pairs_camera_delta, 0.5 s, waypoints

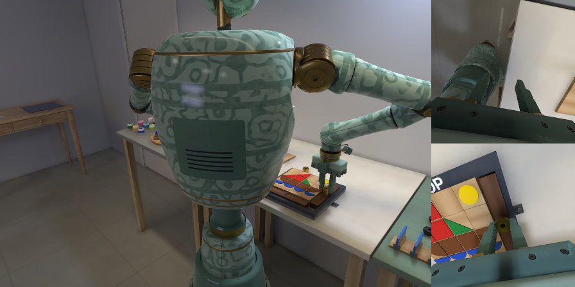R 407 163 1049, 4 93 38, 62 27 -74, 25. L -16 85 1217, 4 92 39, 77 -28 58, 49. Base. Camera 628, -4 -92 -38

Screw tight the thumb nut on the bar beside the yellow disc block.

R: position x=+1 y=+0 z=+2 rotation rx=+3.0 ry=+61.9 rz=+25.4 grip=-10 | L: position x=+0 y=+0 z=+0 grip=+1 | base forward=+0 left=+0 turn_left=+0.0
